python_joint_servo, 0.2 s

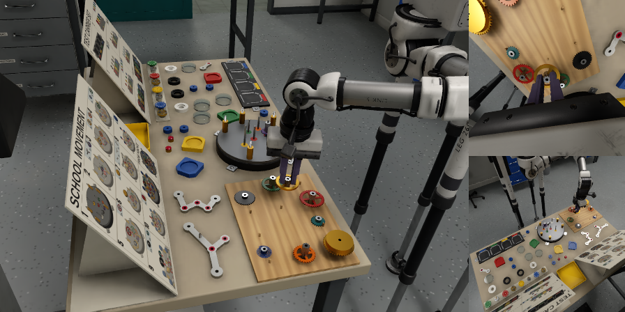R joints -88 103 92 121 80 82 -105, 610 188 89, 0 0 -100, 96 -29 0, 13. Torso joints 656. Base. Camera 926 861 702, -21 -76 -61, -97 24 4
arm.servo_j([-1.534, 1.794, 1.597, 2.111, 1.391, 1.431, -1.833])
arm.gripper.move(0.013)
torso.move(0.656)
base.move(0.000, 0.000, 0.000)

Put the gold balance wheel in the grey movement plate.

arm.servo_j([-1.482, 1.830, 1.551, 2.208, 1.344, 1.428, -1.984])
arm.gripper.move(0.000)
